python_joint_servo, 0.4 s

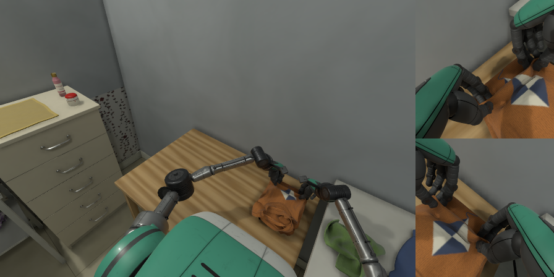R joints 99 26 -73 69 72 -62 30, 717 -57 88, -5 21 -98, 96 27 0, 2, tips 16 39 123, 21 55 125, 3 56 125, -13 51 122, -27 52 109. L joints 95 26 -67 70 67 -64 31, 716 57 90, -4 -21 -98, -97 24 -1, 2, tips 16 -40 123, 21 -56 125, 4 -56 125, -13 -51 121, -28 -53 109. Torso joints 128. Base. Camera 48 -37 812, 62 47 -63, 62 -79 3
right.servo_j([1.728, 0.459, -1.269, 1.196, 1.258, -1.081, 0.522])
right.gripper.move(0.002)
right.move_thumb(0.016, 0.039, 0.123)
right.move_index(0.021, 0.055, 0.125)
right.move_middle(0.003, 0.056, 0.125)
right.move_ring(-0.013, 0.051, 0.122)
right.move_little(-0.027, 0.052, 0.109)
left.servo_j([1.665, 0.454, -1.167, 1.225, 1.166, -1.124, 0.542])
left.gripper.move(0.002)
left.move_thumb(0.016, -0.040, 0.123)
left.move_index(0.021, -0.056, 0.125)
left.move_middle(0.004, -0.056, 0.125)
left.move_ring(-0.013, -0.051, 0.121)
left.move_little(-0.028, -0.053, 0.109)
torso.move(0.128)
base.move(0.000, 0.000, 0.000)

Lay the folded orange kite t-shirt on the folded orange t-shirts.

right.servo_j([1.725, 0.475, -1.273, 1.230, 1.203, -1.037, 0.562])
right.gripper.move(0.000)
right.move_thumb(0.017, 0.050, 0.119)
right.move_index(0.020, 0.048, 0.123)
right.move_middle(0.004, 0.053, 0.124)
right.move_little(-0.027, 0.053, 0.109)
left.servo_j([1.659, 0.470, -1.172, 1.261, 1.107, -1.079, 0.578])
left.gripper.move(0.000)
left.move_thumb(0.017, -0.049, 0.119)
left.move_index(0.020, -0.049, 0.123)
left.move_middle(0.004, -0.053, 0.123)
left.move_ring(-0.013, -0.051, 0.122)
left.move_little(-0.028, -0.052, 0.109)
